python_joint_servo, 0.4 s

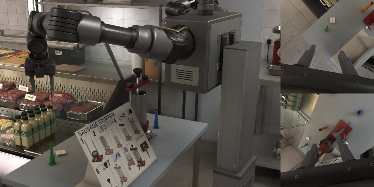R joints 121 53 -116 141 -58 -10 32, 447 -244 407, 37 27 -89, -51 -74 -44, 50. L joints 121 61 -122 99 -62 18 -98, 549 416 412, 24 -28 -93, -76 -65 0, 60. Torso joints 934. Base. Camera -587 1459 842, 52 -80 -29, -84 -54 0
right.servo_j([2.103, 0.920, -2.018, 2.455, -1.008, -0.178, 0.564])
right.gripper.move(0.050)
left.servo_j([2.113, 1.067, -2.121, 1.730, -1.078, 0.317, -1.716])
left.gripper.move(0.060)
torso.move(0.934)
base.move(0.000, 0.000, 0.000)

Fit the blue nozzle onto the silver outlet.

right.servo_j([1.901, 1.107, -2.067, 2.376, -0.878, -0.266, 0.753])
